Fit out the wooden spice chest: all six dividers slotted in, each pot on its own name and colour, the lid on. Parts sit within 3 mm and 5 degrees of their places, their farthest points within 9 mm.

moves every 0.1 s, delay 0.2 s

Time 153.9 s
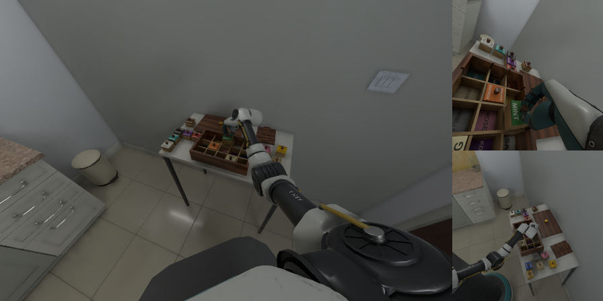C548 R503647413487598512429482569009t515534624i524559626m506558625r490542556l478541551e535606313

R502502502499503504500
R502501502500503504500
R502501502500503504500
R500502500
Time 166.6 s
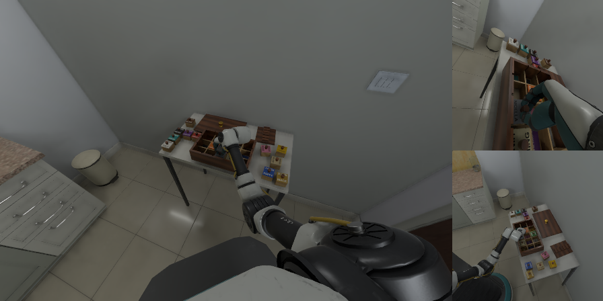C548 R493657386495600503430494572008t515534624i524559625m506556625r490543556l478541551e528624292

R499504499
R499504499
hold
hold
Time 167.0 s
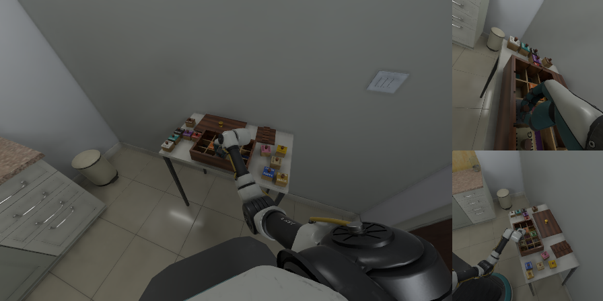C548 R493659386495600503430494571008t515534624i524559625m506556625r490543556l478541551e528624292

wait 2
R500499499t501506499i499496499m500499500
R500498499t500500501i500500501m500500501
Rt500498500i500502500m500502500
Rt500497499i500503499m500503499
Rm500503499
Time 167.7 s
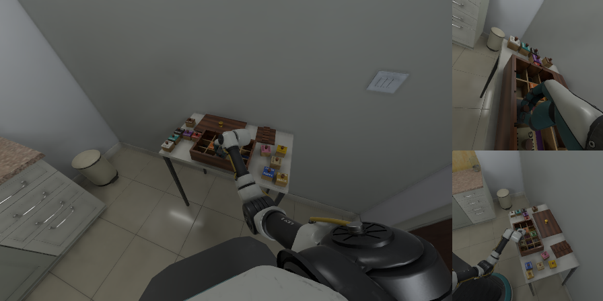C548 R493659386495600503430494571010t515533625i525560626m506557626r490543556l478541551e528624292

Rt500498500
Rt500500501m500504500r500499502l500499502
R499496499t500498500i500503500m500506500r500498504
R499494499t500498500r500497505l500498505
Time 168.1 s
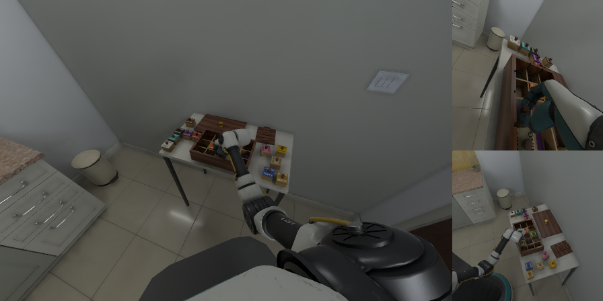C548 R493659386495600503430494572015t515530624i524562625m506560625r490543556l478541551e528624292

R499488499i499503500r500499506
R500481498r500500504
R509474495500503500500m501500500r500501503l501500502
R524471489500509500500r500500502l501500502
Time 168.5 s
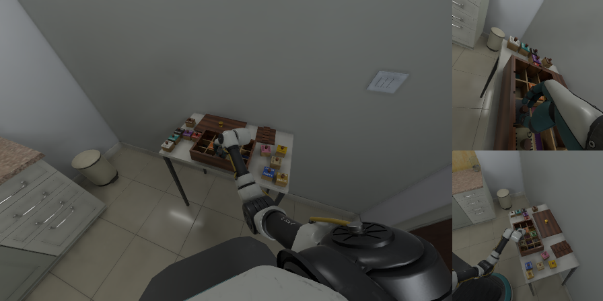C548 R493657386495600503430494572021t515529624i524565625m506565625r490541562l478539556e528624292

R537477484500515499500r500500502
R545487481500518499500l500500502
R547495480500518500500r500499501
R548498480500518500500r500499501
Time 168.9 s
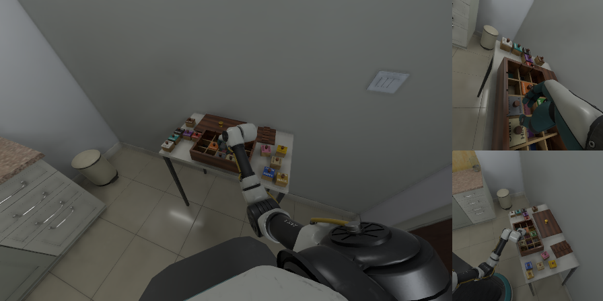C548 R503648382496600504441494580022t515528624i524566625m507565625r490541565l479539558e536628287

R546498480500518499500
R547498480500519499500
R547499480500519499500
R548501480500519499500
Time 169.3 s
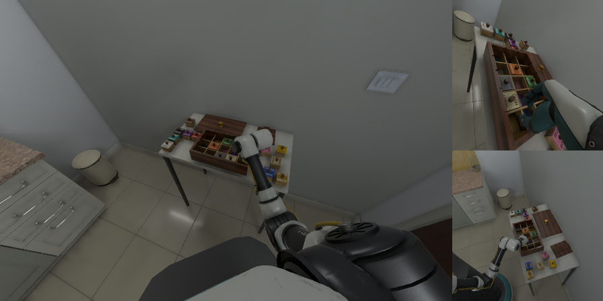C548 R522647375497600505462494592022t515528624i524566625m507565625r490540566l478539559e551631278

R547503480500519499500
R547505480499518500500
R544509482500517500500
R540514484500516500500
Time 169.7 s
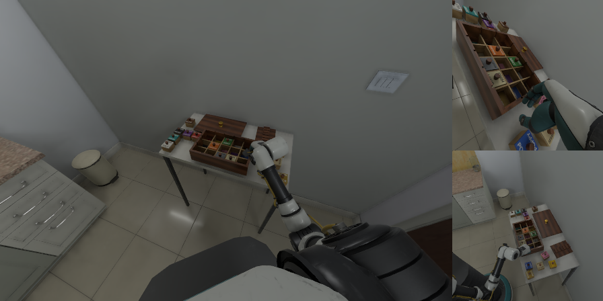C548 R541648367499600505487495599022t515528624i524566625m507565625r490540566l478539559e570629269

R529516487500512499500
R517515492500507499500
R507511497
R501507499500501500500
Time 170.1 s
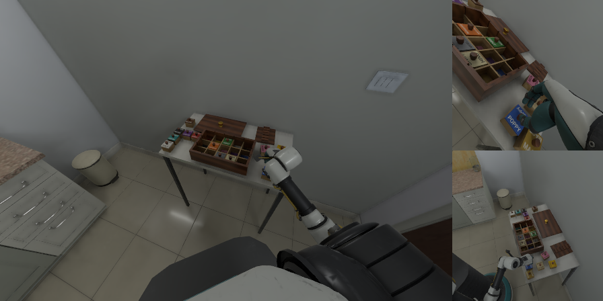C548 R555654362500600505506495600022t515528624i524566625m507565625r490540566l478539559e582625261

R499503500
R499501500
hold
hold
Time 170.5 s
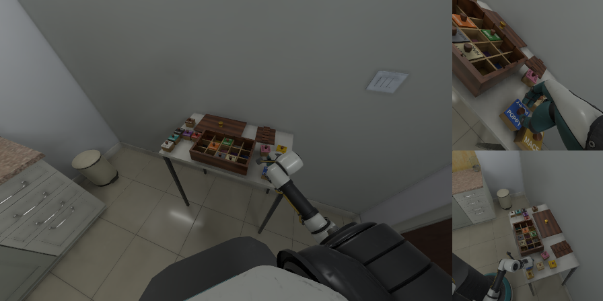C548 R556657361500600505508495600022t515528624i524566625m507565625r490540566l478539559e583625260

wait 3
R498499501
hold
R499499500
hold
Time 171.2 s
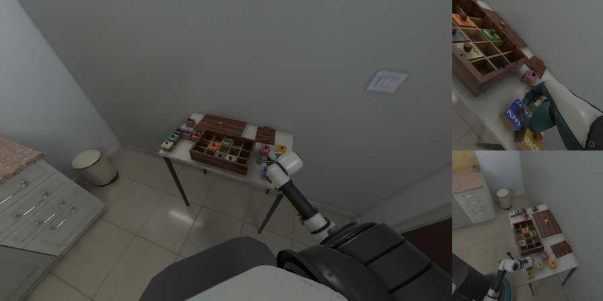C548 R556657361500600505508495600022t515528624i524566625m507565625r490540566l478539559e582625261

hold
R499503499
R499508499
R499511499
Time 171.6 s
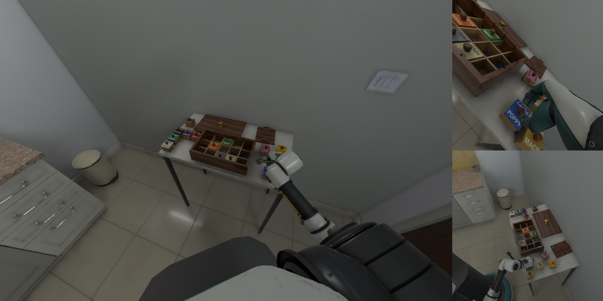C548 R556657361500600505508495600022t515528624i524566625m507565625r490540566l478539559e582625260

R498509500
R498505500
hold
hold
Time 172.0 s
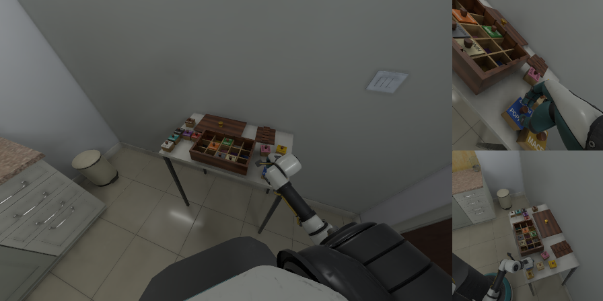C548 R556661361500600505508495600022t515528624i524566625m507565625r490540566l478539559e580627259

R499500500t500504500i500497500m500496500
hold
R499500500t500504500i500497500m500496500
Rt500503500i500496500m500496500
Rt500503500m500496500
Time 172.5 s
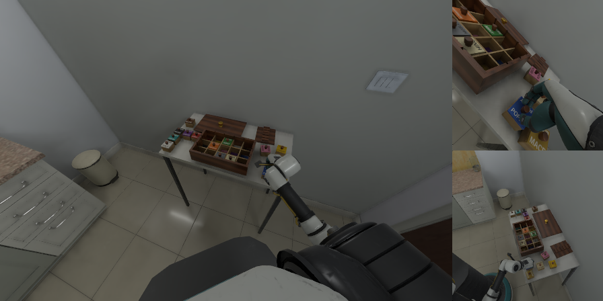C548 R556662361500600505508495600016t515532624i524563625m507562625r490540566l478539559e580627259

Rt500501500i500496500m500496500
Rt500499500i500496500m500501500
Ri500496500
Rt500505499i500500499m500498499
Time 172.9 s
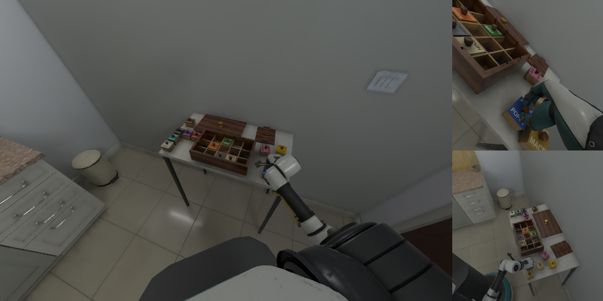C548 R556662361500600505508495600012t515532624i524560625m507559625r490540566l478539559e580627259

Rt501510497i499499499m499495498r500500497l501500498
Rt501507498i500501499m500496499
Rt501506498i499498499r500500497l501500497
Rt500506499m500496499r500500497
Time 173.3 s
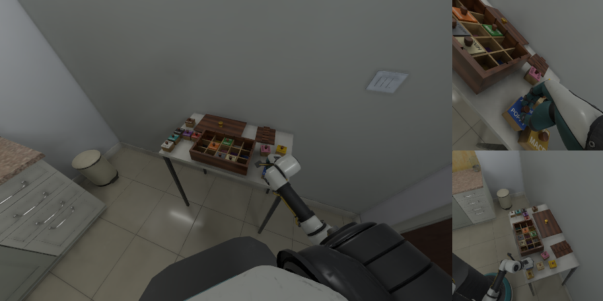C548 R556662361500600505508495600010t515534624i524559625m506559625r490540565l479539558e580627259

Rt500507498i499497499r500500497l500500498
Rr500500497l500500498
Rr500500497l500501498
hold
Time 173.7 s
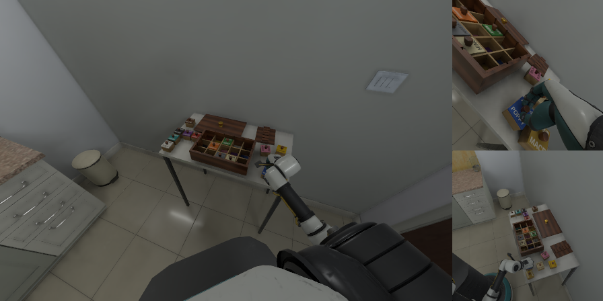C548 R556662361500600505508495600010t516534624i523560625m506559625r490540561l479539556e580627259

Rr500501498l500501498
hold
R499496500
R499494500t499507498m500496498r499501499l500501499
R499488500
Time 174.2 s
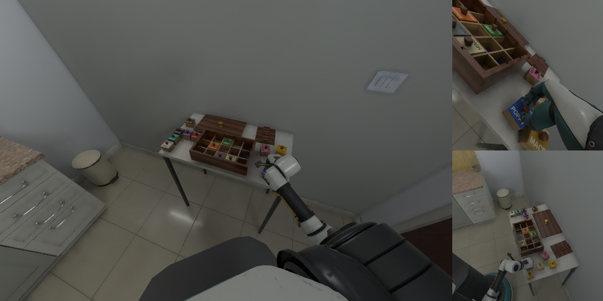C548 R556662361500600505508495600010t516534624i523560625m506559625r491541558l479540553e580627259

R498481500
R496468502r500501499l500500499
R493456506
R486448513t499508498i500496499m499495498r500501499
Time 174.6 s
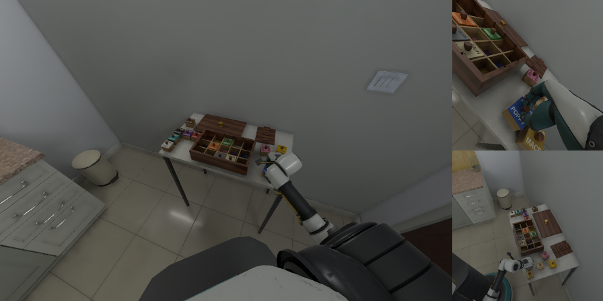C548 R556655361500600505508495600010t515534624i523560625m507559625r490542557l478541552e582625261

R478448520t500509497m499494497r500501499
R467459529501499500500t500510497
R460472536501498499500
R454486541501498499500m500494498
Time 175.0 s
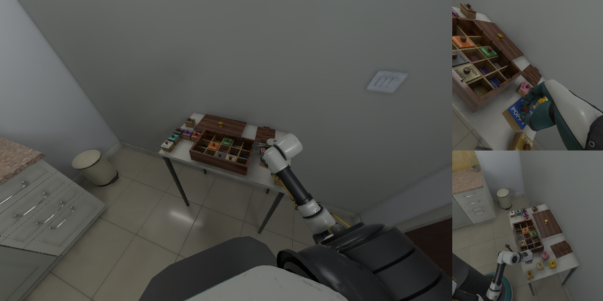C548 R548637369500600506507494600009t515534624i524559625m506559625r490543556l478541551e572627275

R453495542501498500500
R456504539502498500500
R463512534
R477524521
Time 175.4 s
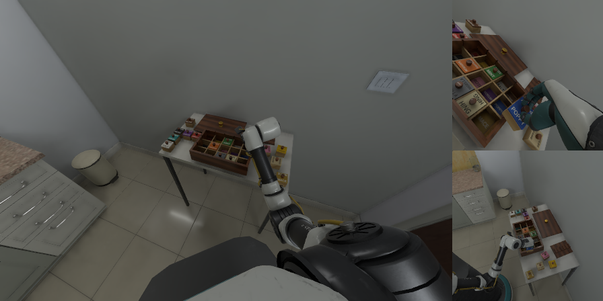C548 R531634384500600507504493600009t515534624i524559625m506559625r490543556l478541551e544627289

R491531508
R499528499501500500500
R501517497
R500508498
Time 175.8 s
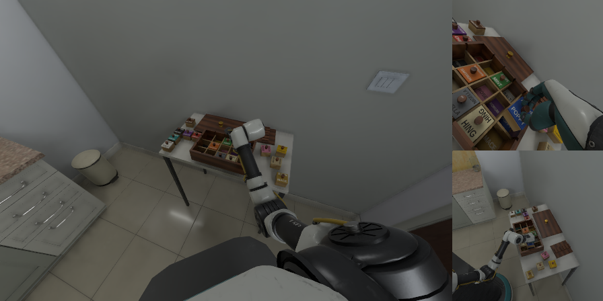C548 R525645390500600508504492600009t515534624i524559625m506559625r490543556l478541551e538627289

R499503499
R499500499
hold
hold
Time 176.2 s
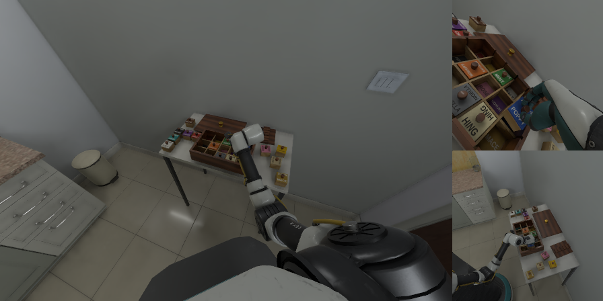C548 R525647390500600508504492600009t515534624i524559625m506559625r490543556l478541551e538627288

hold
hold
hold
R500498498
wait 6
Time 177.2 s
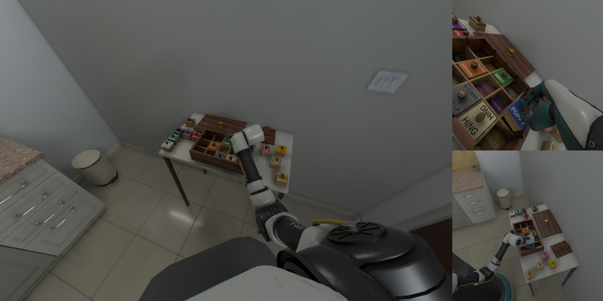C548 R526647390500600508504492600009t515534624i524559625m506559625r490543556l478541551e538627288

R500498498500498500500
R502500497500496499500
R504501497500494499500
R504502497500494499500
R504501498500494500500
R502502498
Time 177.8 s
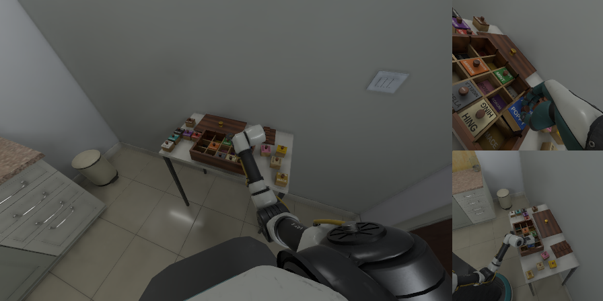C548 R527648390501600508498492600009t515534624i524559625m506559625r490543556l478541551e541628287

R500502498
R499503498
R499504499
R500505499
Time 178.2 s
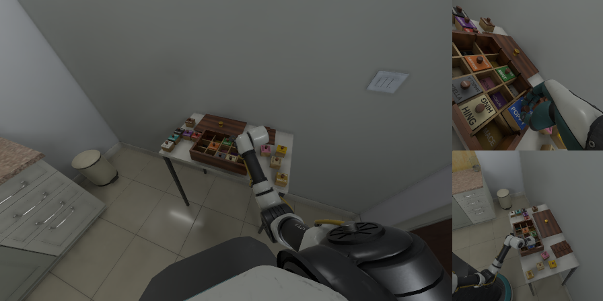C548 R527650389500600508494492600009t515534624i524559625m506559625r490543556l478541551e542628286

R500505499t499509497i499496499m500493496l500501500
R500505498
R499504499
R499504499
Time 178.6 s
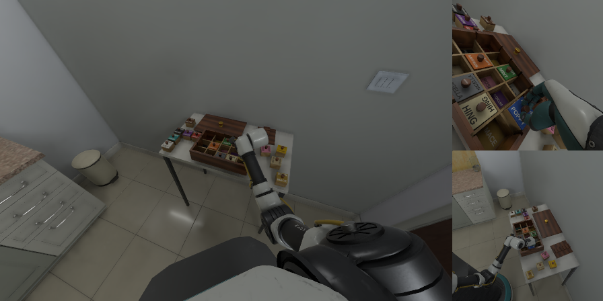C548 R528652389500600508494492600009t515534624i524559625m506558625r490543556l478542551e543628286

R499504499500500499500
R499504498
R499504498
R499505499
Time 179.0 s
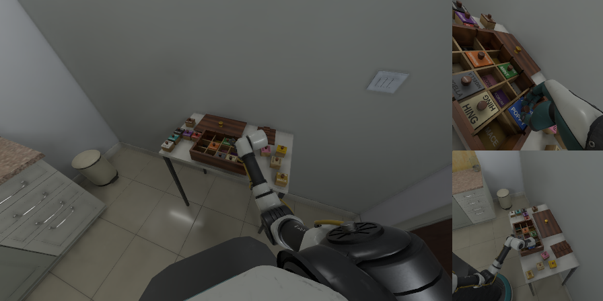C548 R527655389501600508494492600009t515534624i524558625m506558624r490543556l478542551e542629285

R500505499
R500504499
R500504499
R499504499
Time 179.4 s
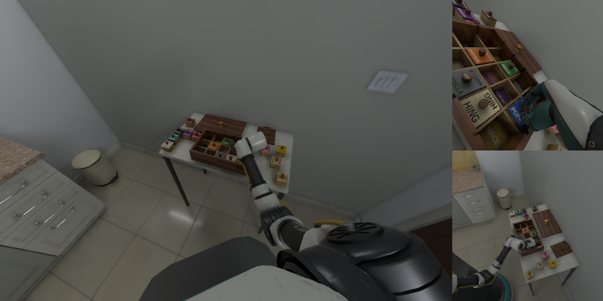C548 R528658389501600507494493600009t515534624i524558625m506558624r490543556l478542551e542629285

R499503498
R499501498
hold
hold
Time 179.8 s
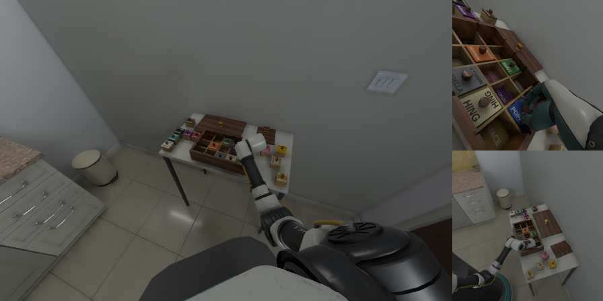C548 R528659389501600508494492600009t515534624i524558625m506558624r490543556l478542551e542629284

R499499499t500505499i499498500m500497499
R499498499t500501500i500499500m500499500
Rt500498500i500502500m500502500
R499498498
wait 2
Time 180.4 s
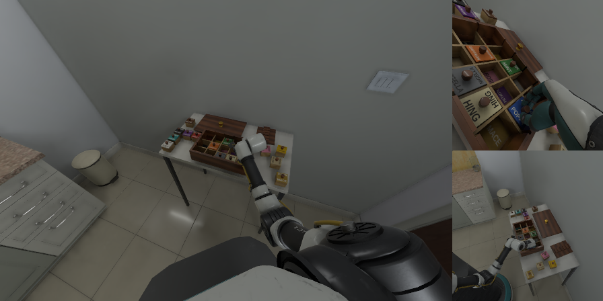C548 R528659389501600507494493600013t515532624i524560625m506561625r490543556l478542551e542629284

hold
R499495499t500498500i500502500m500502500
R500492500m500503500
R502486501t500498500i500502500
R507481502500502500500
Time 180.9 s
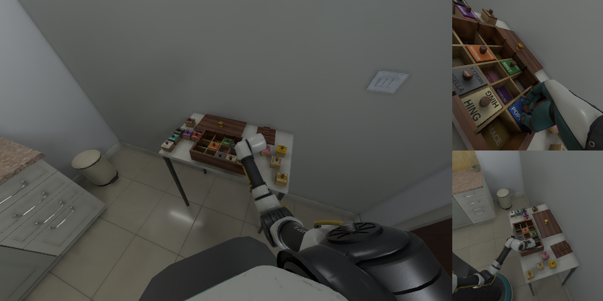C548 R527659389501600507494493600015t514531624i524561625m506562625r490543556l478542551e542629285

R519476506500507500500t500499500i500502500m500501500r500498503l500500503
R533475512499511500500t501499500r500498506l500499504
R544481516499514501500t501498501m500501501r500499505l501497506
R549489519499516501500r500500503l501498503
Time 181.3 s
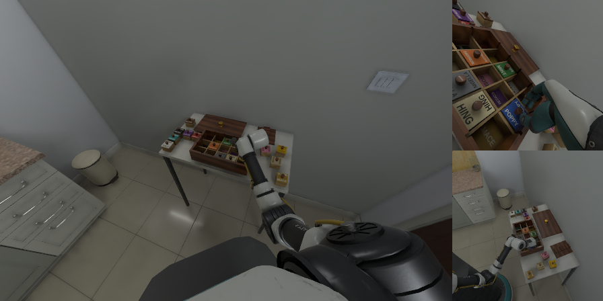C548 R532652391501600507499493600019t514530624i524564625m506564625r490542558l478542553e546627289

R551496519499517500500i500501500r500500502
R549498518500517500500r500500502l500500502
R536509513500513500500r500500502
R522518507500508500500r500500502
